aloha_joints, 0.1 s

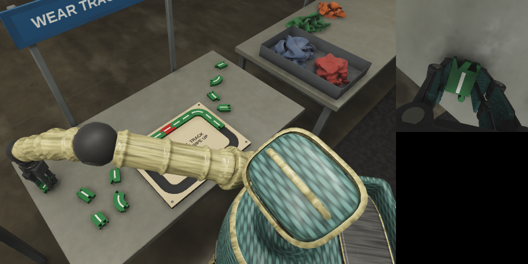R joints 117 -12 -20 67 28 -55 80, 946 -227 25, 0 0 -100, -99 10 0, 43. Torso joints 636. Base. Camera 221 263 1090, 9 -62 -78, -99 -14 0
[2.036, -0.203, -0.349, 1.161, 0.493, -0.965, 1.396, 0.38, 0.636, 0.000, 0.000, 0.000]

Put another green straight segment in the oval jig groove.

[2.052, -0.205, -0.350, 1.171, 0.493, -0.973, 1.402, 0.30, 0.636, 0.000, 0.000, 0.000]
